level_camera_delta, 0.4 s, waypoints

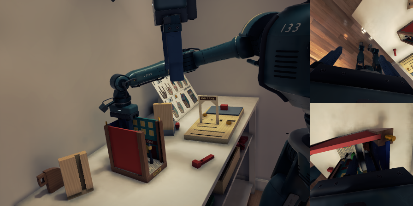R -152 391 937, 0 100 0, -81 0 58, 23. L 24 71 449, 0 100 0, -2 0 100, 110. Base. Camera 540, -3 28 96, 99 11 0

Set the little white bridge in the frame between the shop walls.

R500501500500501500515 L500500500
